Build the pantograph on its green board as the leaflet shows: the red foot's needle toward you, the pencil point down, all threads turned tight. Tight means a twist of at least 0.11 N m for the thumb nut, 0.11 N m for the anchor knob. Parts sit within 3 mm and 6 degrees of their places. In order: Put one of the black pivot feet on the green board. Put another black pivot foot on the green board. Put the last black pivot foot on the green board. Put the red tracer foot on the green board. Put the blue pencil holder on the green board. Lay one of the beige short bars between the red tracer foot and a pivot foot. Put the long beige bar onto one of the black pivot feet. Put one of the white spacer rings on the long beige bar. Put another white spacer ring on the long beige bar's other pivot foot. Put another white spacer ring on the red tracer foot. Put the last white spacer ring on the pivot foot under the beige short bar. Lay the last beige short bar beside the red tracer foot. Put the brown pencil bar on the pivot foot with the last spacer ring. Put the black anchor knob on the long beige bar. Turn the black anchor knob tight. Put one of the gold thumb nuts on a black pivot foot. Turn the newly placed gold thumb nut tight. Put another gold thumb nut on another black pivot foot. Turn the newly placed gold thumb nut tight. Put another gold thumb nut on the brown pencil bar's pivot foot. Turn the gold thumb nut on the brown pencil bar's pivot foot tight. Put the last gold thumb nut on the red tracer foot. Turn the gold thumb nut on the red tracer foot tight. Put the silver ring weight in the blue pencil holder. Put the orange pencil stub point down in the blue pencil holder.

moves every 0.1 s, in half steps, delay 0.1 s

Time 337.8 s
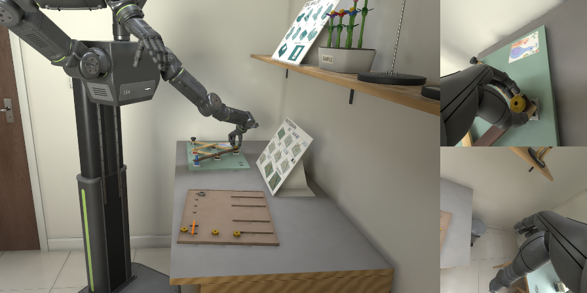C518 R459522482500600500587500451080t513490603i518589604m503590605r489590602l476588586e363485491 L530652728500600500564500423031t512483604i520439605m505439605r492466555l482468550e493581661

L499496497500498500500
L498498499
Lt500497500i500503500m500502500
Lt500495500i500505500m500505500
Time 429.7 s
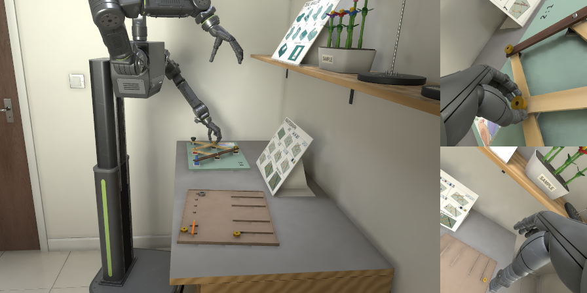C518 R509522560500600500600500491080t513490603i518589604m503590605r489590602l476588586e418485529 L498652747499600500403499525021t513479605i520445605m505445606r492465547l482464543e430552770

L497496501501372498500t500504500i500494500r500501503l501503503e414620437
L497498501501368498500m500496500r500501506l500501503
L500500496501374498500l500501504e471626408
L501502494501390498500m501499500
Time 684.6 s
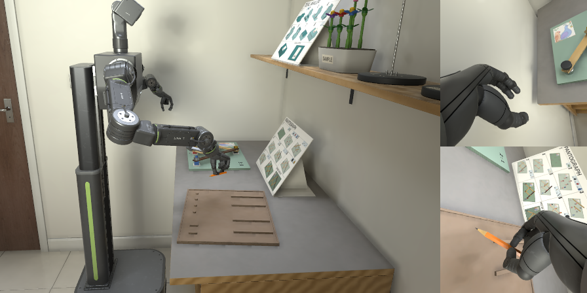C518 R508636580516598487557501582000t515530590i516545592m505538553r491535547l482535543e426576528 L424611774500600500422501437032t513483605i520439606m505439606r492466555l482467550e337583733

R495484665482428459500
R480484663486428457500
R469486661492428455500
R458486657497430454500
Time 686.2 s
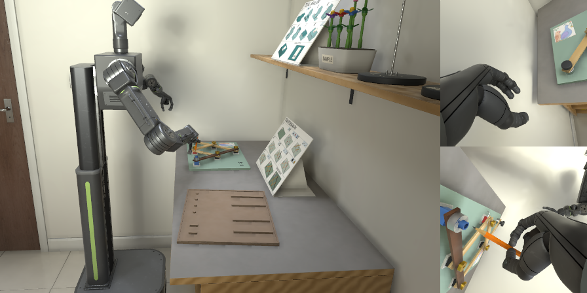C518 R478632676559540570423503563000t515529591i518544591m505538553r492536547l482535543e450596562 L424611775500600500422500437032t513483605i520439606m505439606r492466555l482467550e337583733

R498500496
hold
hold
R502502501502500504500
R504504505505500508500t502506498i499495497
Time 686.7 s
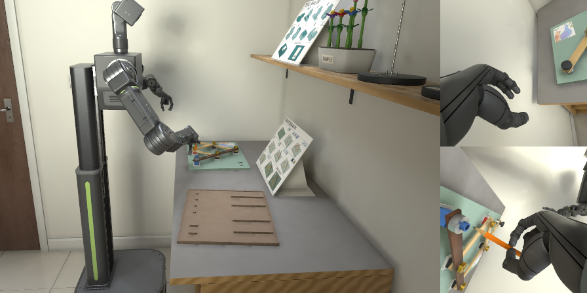C518 R477632676559540570422503563000t515529591i518544591m505538553r492536547l482535543e450596562 L424611775500600500422500437032t513483605i520439606m505439606r492466555l482467550e337583733

R507504509507500509500
R507504509507500509500
R508504507505500508500
R506506506506500506500
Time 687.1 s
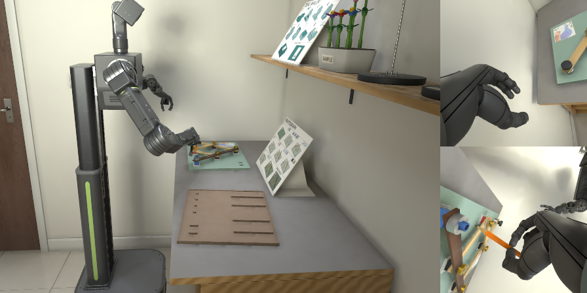C518 R479633677556541572422496563000t516530591i517544591m505538553r492536547l482535543e449599564 L424611775500600500422500437032t513483605i520439606m505439606r492466555l482467550e337583733

R508506507506500506500
R505506508508500507500
R507504509507500509500
R507504509507500509500
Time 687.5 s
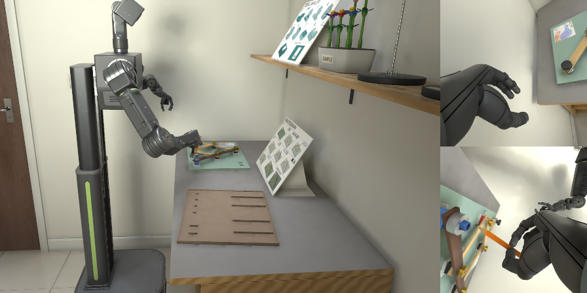C518 R480634679555541573422492562000t516530591i517544591m505538553r492536547l482535543e447601566 L424611775500600500422500437032t513483605i520439606m505439606r492466555l482467550e337583733

R506508506
R504508505505500503500
R502512501
R500512500
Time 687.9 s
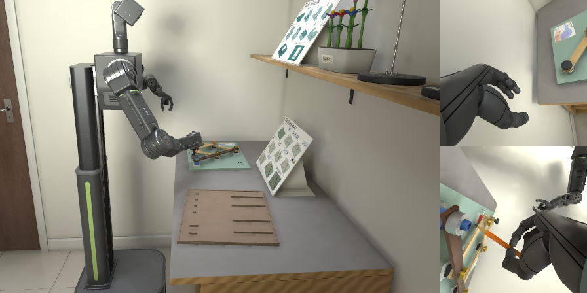C518 R481636681553540575423486562000t516530591i517544591m505538553r492536547l482535543e444604570 L424611775500600500422500437032t513483605i520439606m505439606r492466555l482467550e337583733

R499512497
R498512496
R497510493
R495508492
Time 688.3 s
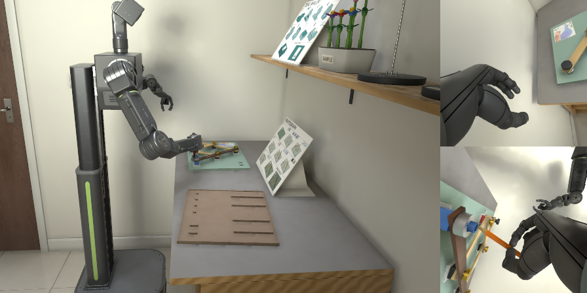C518 R481638681553540575423486562000t516530591i517544591m505538553r492536547l482535543e443606571 L424611775500600500422500437032t513483605i520439606m505439606r492466555l482467550e337583733

R492506490
R491504488
R489504487
R489504487
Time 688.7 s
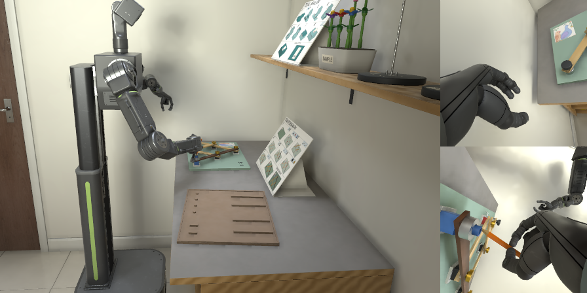C518 R480639680553540575423486562000t515530591i517544591m505538553r492536547l482535543e442606570 L424611775500600500422500437032t513483605i520439606m505439606r492466555l482467550e337583733

R489502487
R489502487
R491502488
R491502488
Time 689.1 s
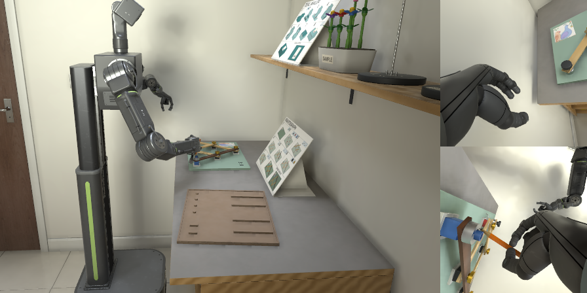C518 R479639677553540575423486562000t515530591i517544592m505538553r492536547l482535543e440606567 L424611775500600500422500437032t513483605i520439606m505439606r492466555l482467550e337583733

R491504488e499496490
R492506490
R495508492
R498512496
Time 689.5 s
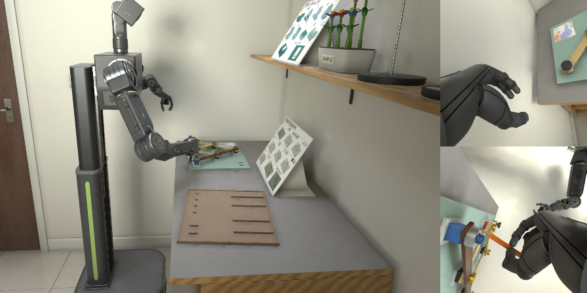C518 R477640676553540575423486562000t515530591i517544592m505538553r492536547l482535543e440605566 L424611775500600500422500437032t513483605i520439606m505439606r492466555l482467550e337583733

R498512499
R498512499
R498512499
R499512497
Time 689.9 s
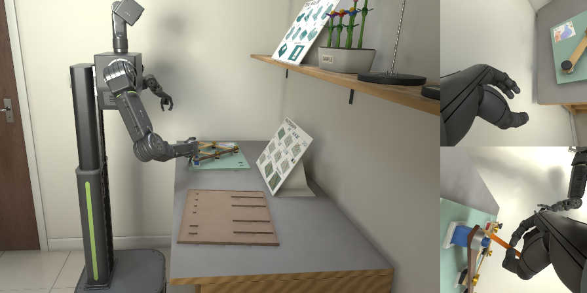C518 R477642675553540575423486562000t516530591i517544592m505538553r492536547l482535543e438606567 L424611775500600500422500437032t513483605i520439606m505439606r492466555l482467550e337583733

R501514498
R499514497
R498514499t501506497i499495498
R498514499
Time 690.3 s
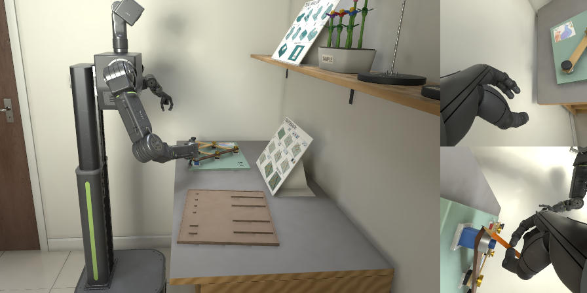C518 R477645675553540575423486562000t516530591i517544591m505538553r492536547l482535543e437608568 L424611775500600500422501437032t513483605i520439606m505439606r492466555l482467550e337583733

R500514500
R500512500
hold
hold
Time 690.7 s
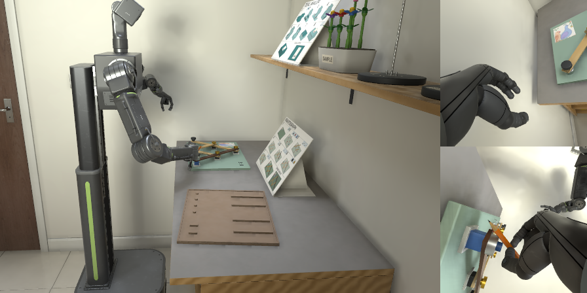C518 R477647676553540575423486562000t516530591i516545592m505538553r492536547l482535543e436609569 L424611775500600500422501437032t513483605i520439606m505439606r492466555l482467550e337583733

R499500497
hold
hold
hold
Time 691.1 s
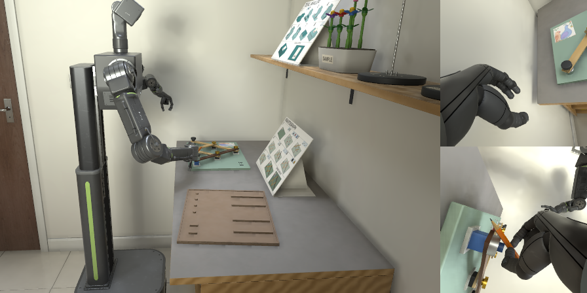C518 R477648675553540575423486562000t517530591i516545592m505538553r492536547l482535543e436609569 L424611775500600500422501437032t513483605i520439606m505439606r492466555l482467550e337583733

hold
R499500497
R500500496
hold
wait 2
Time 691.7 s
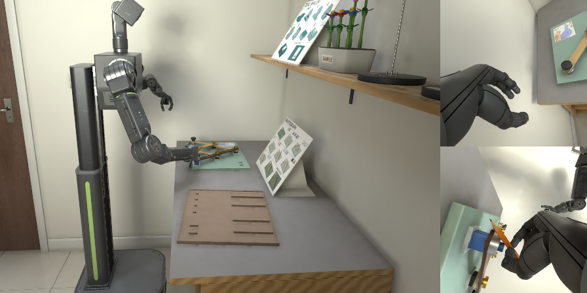C518 R477648675553540575423486562000t517530591i516545592m505538553r492536547l482535543e436609569 L424611775500600500422501437032t513483605i520439606m505439606r492466555l482467550e337583733

R498490499
R498478499
R498470499
R498468499
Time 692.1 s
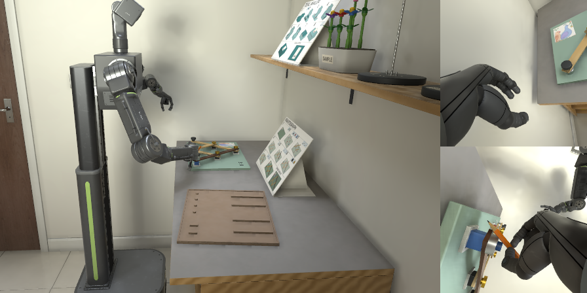C518 R477647675553540575423486562000t517530591i516545592m505538553r492536547l482535543e436608568 L424611775500600500422500437032t513483605i520439606m505439606r492466555l482467550e337583733

R499470497500500500500
R499470497
R498470499t499506497i501495497e520484486
R498470499
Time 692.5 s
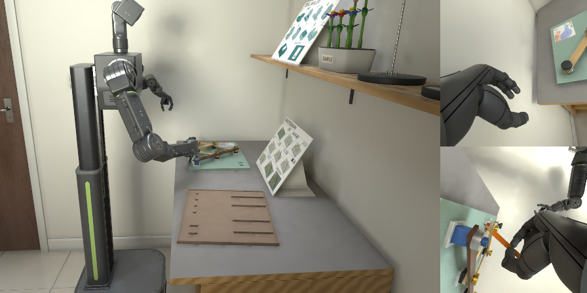C518 R477641675553540575423486562000t517530591i516544592m505538553r492536547l482535543e438606566 L424611775500600500422500437032t513483605i520439606m505439606r492466555l482467550e337583733

R501470498
R501468498
R499470497
R497472498
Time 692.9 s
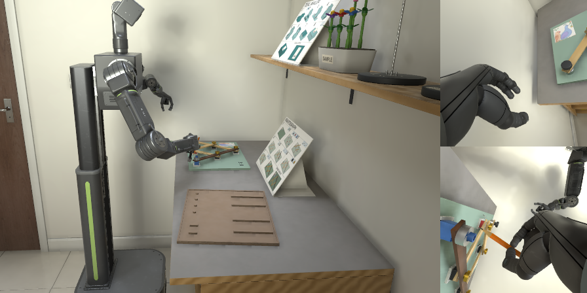C518 R477636675553540575423486562000t515530591i516544592m505538553r492536547l482535543e442603564 L424611775500600500422500437032t513483605i520439606m505439606r492466555l482467550e337583733

R498480499
hold
hold
hold
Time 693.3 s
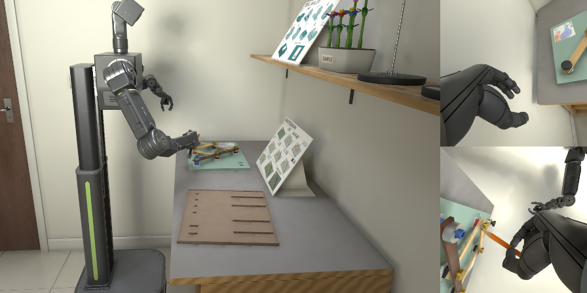C518 R477632675553540575423486562000t515530591i516545592m505538553r492536547l482535543e443601562 L424611775500600500422500437032t513483605i520439606m505439606r492466555l482467550e337583733

hold
Re478518510
Re451536520
R498500499e428552534
Re420554545
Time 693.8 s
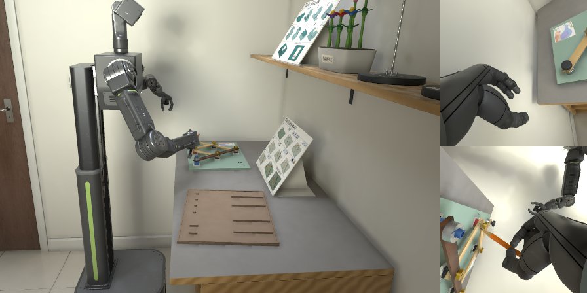C518 R477632675552540575423486562000t515530591i516545592m505538553r492536547l482535543e440604564 L424611775500600500422500437032t513483605i520439606m505439606r492466555l482467550e337583733

Re417554558
Re416548566
Re416544578
Re432532571
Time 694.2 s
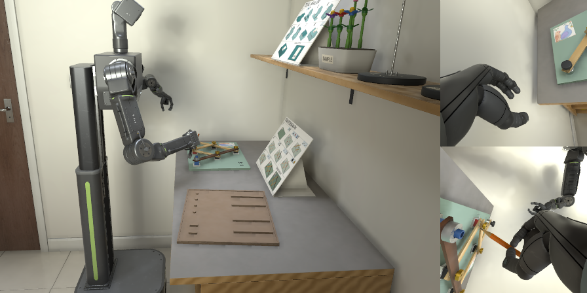C518 R477632675552540575423485562000t515530591i516545592m505538553r492536547l482535543e422615576 L424611775500600500422500437032t513483605i520439606m505439606r492466555l482467550e337583733

R499500497
hold
hold
hold
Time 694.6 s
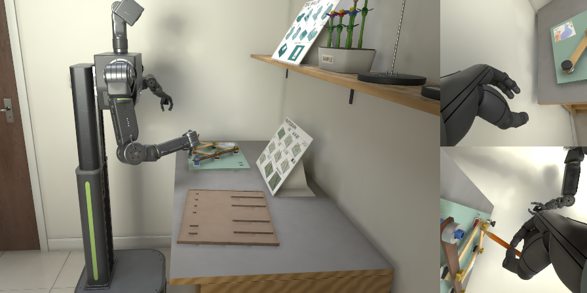C518 R477632675553540575423486562000t515530591i516545592m505538553r492536547l482535543e417618582 L424611775500600500422501437032t513483605i520439606m505439606r492466555l482467550e337583733

R501500498508506507500
R500506500512510514500e487502502
R500528500514512515500e488500500
R499548502512510512500e490500506
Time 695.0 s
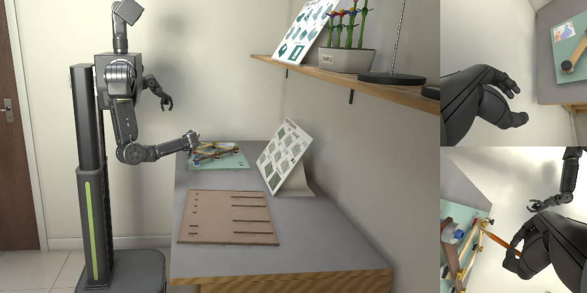C518 R478632675553540575425481564000t515530591i516545592m505538553r492536547l482535543e416618582 L424611775500600500422500437032t513483605i520439606m505439606r492466555l482467550e337583733

R500542500508506507500t499505498i501494496
hold
hold
hold
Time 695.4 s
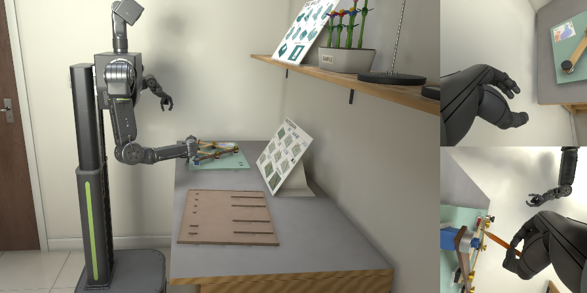C518 R478639676554539575429473565000t515530591i516545592m505538553r492536547l482535543e414618583 L424611775500600500422501437032t513483605i520439606m505439606r492466555l482467550e337583733

R499500497
R499496497498502499500
R500476496492506493500
R499454495488510488500
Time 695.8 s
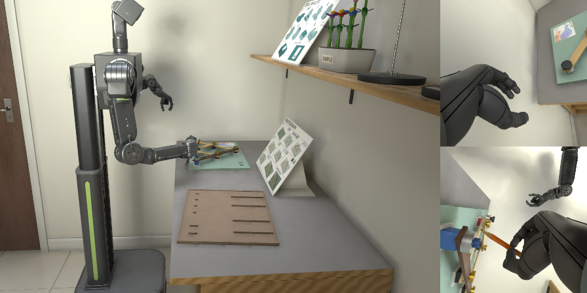C518 R478639676555539574430474566000t515530591i516545592m505538553r492536547l482535543e414618582 L424611775500600500422500437032t513483605i520439606m505439606r492466555l482467550e337583733

R499462495486514485500
R496484495487512487500
R498500496492508490500
R499502497496504495500
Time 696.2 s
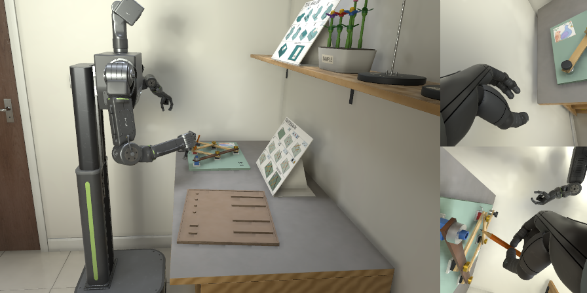C518 R478634675563540566433485573000t515530591i516545592m505538553r492536547l482535543e412618580 L424611775500600500422501437032t513483605i520439606m505439606r492466555l482467550e337583733

hold
hold
hold
R500500500
R503502502
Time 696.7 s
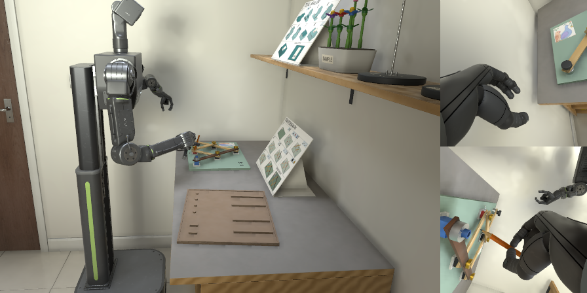C518 R478634675565540565434487574000t515530591i516545592m505538553r492536547l482535543e412618580 L424611775500600500422501437032t513483605i520439606m505439606r492466555l482467550e337583733

R506504506498500499500
R508506507
R508506507497500498500
R509506505
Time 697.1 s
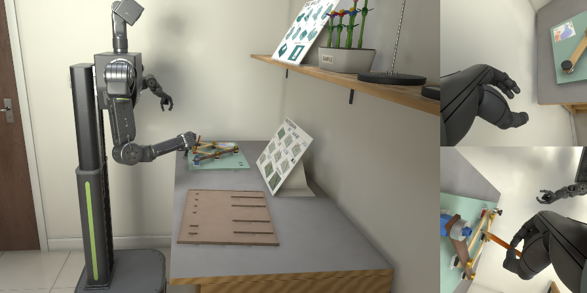C518 R479635676565540565434488574000t515530591i516545592m505538553r492536547l482535543e413618581 L424611775500600500422501437032t513483605i520439606m505439606r492466555l482467550e337583733

R509506505
R509506505498500499500
R508506507
R506508506498500496500
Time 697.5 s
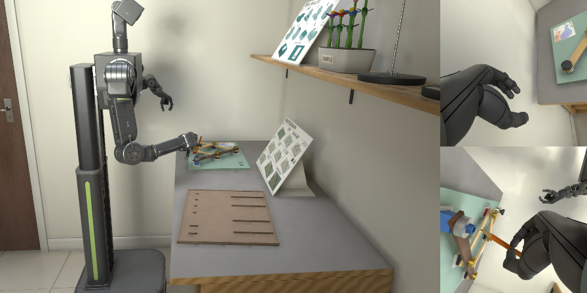C518 R481636677565541564434490574000t515530591i516545592m505538553r492536547l482535543e415618582 L424611775500600500422501437032t513483605i520439606m505439606r492466555l482467550e337583733

R505510503
R503512499e508500498
R501512498500500500500e511498490
R499512497e513496487
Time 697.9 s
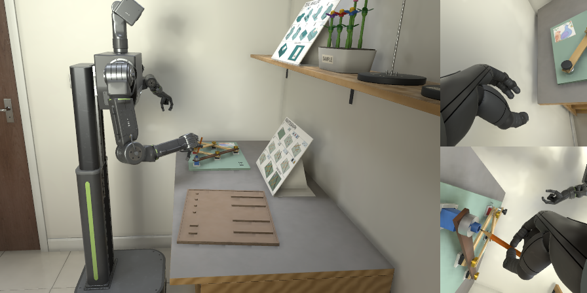C518 R481638678566540564433491574000t515530591i516545592m505538553r492536547l482535543e416618583 L424611775500600500422500437032t513483605i520439606m505439606r492466555l482467550e337583733

R498512496e509496489
R497512493
R493510491
R491506492
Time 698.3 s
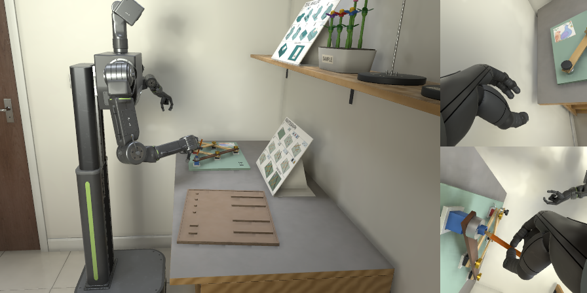C518 R481640678566540564433491574000t515530591i516545592m505538553r492536547l482535543e417617581 L424611775500600500422500437032t513483605i520439606m505439606r492466555l482467550e337583733

R489502491
R490502489
R488502488
R488504488
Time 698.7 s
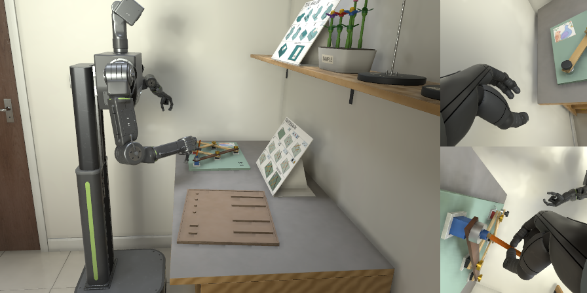C518 R480641676565540564433491574000t514530591i516544592m505538553r492536547l482535543e416617580 L424611775500600500422500437032t513483605i520439606m505439606r492466555l482467550e337583733

R490504489
R492506490
R493506491
R494510494
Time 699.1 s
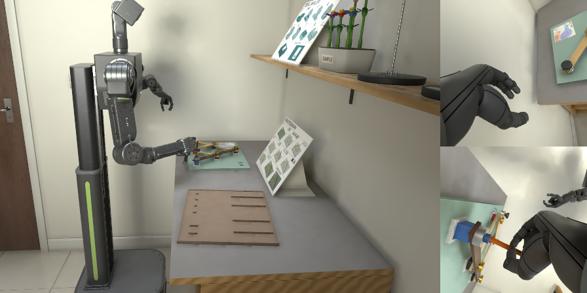C518 R478642675565540564433491574000t514530591i516545592m505538553r492536547l482535543e414617578 L424611775500600500422500437032t513483605i520439606m505439606r492466555l482467550e337583733

R498512496
R499514497
R499514497
R499514497
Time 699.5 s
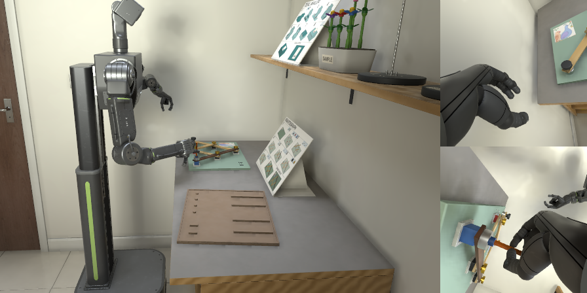C518 R478644675565540564433491574000t514530591i516544592m505538553r492536547l482535543e414617578 L424611775500600500422501437032t513483605i520439606m505439606r492466555l482467550e337583733

R499512497
R499512497
R499514497
R499514497
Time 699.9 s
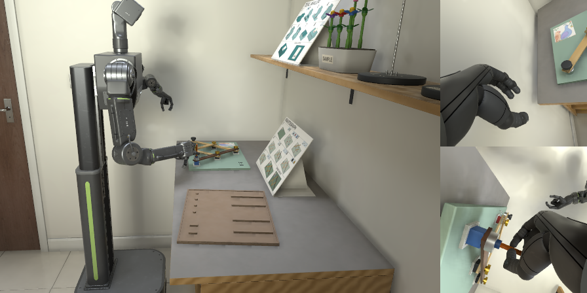C518 R478647675565540564433491574000t514530591i516544592m505538553r492536547l482535543e414617579 L424611775500600500422500437032t513483605i520439606m505439606r492466555l482467550e337583733

R499514497
R499512497
R499510497
hold
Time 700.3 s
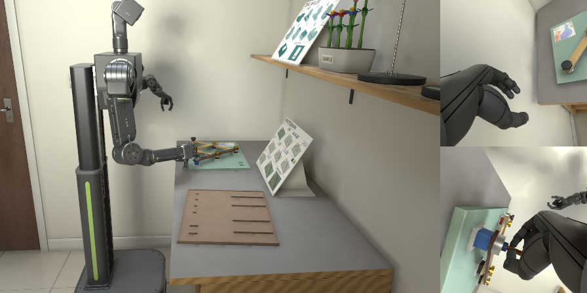C518 R478650675565540564433491574000t514530591i516544592m505538553r492536547l482535543e413618580 L424611775500600500422500437032t513483605i520439606m505439606r492466555l482467550e337583733

hold
hold
R499492497t502505498
R499480497
R498472499i501495496
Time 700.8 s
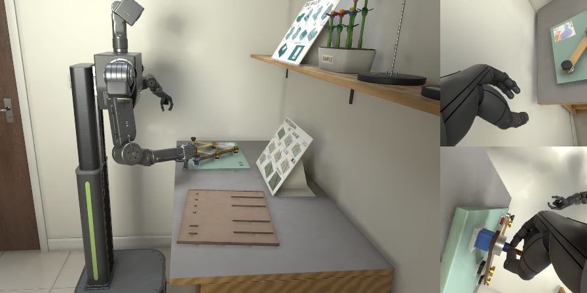C518 R478649674565541564433491574000t514530591i516544592m505538553r492536547l482535543e414617579 L424611775500600500422500437032t513483605i520439606m505439606r492466555l482467550e337583733

R498470499m500500501
R498470499
R499468497
R499468497
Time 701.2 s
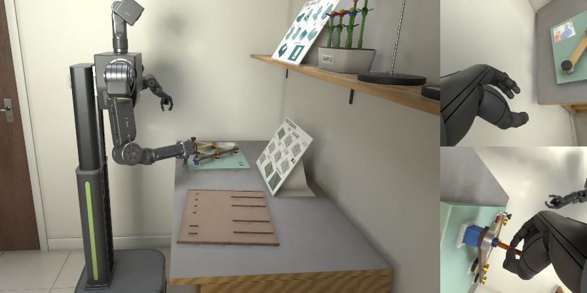C518 R478644675566541564433491574000t515529591i516544592m505537553r492536547l482535543e414617578 L424611775500600500422500437032t513483605i520439606m505439606r492466555l482467550e337583733

R499468497
R499470497
R499470497t501506497
R499470497i501494497
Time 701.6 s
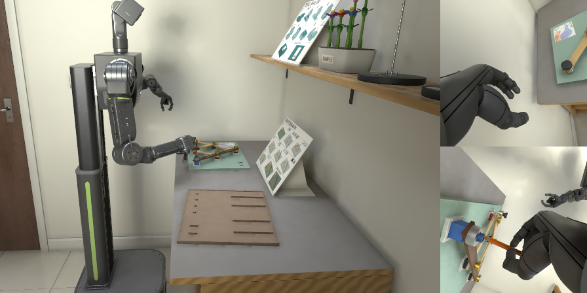C518 R478638674565541564433491574000t515529591i516544592m505538553r492536547l482535543e415617577 L424611775500600500422501437032t513483605i520439606m505439606r492466555l482467550e337583733

R501472498
R500480500
hold
R498498499
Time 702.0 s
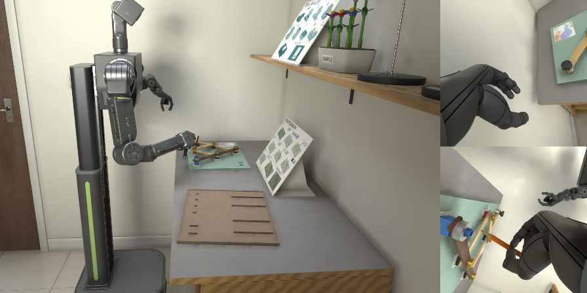C518 R478634674566541564433491574000t515530591i516544592m505538553r492536547l482535543e415617576 L424611775500600500422501437032t513483605i520439606m505439606r492466555l482467550e337583733

hold
hold
R501500498498500499500
R503504502495500497500
R507506504492500493500
